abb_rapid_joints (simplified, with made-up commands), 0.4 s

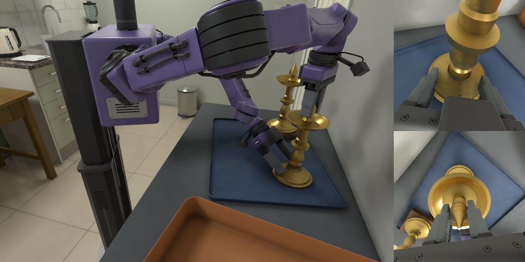R joints 125 46 61 91 -33 -106 -53, 538 -253 1087, 0 0 -100, -82 -57 0, 29. L joints 82 -3 69 78 21 35 -119, 522 -234 890, 50 -65 -58, -80 -61 -1, 72. Torso joints 770. Base. Camera 158 -784 1351, 12 86 -50, 99 -13 1
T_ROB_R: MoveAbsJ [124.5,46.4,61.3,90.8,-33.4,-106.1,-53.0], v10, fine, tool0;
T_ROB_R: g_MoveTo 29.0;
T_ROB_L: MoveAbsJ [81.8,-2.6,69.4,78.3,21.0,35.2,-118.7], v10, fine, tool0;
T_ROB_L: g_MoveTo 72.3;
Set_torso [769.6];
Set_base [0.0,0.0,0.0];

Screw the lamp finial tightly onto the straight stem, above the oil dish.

T_ROB_R: MoveAbsJ [133.2,41.8,48.4,90.3,-28.6,-98.1,-4.2], v150, fine, tool0;
T_ROB_R: g_MoveTo 19.2;
T_ROB_L: MoveAbsJ [81.7,-3.3,69.0,77.2,22.0,34.8,-119.2], v20, fine, tool0;
T_ROB_L: g_MoveTo 72.0;
Set_torso [768.6];
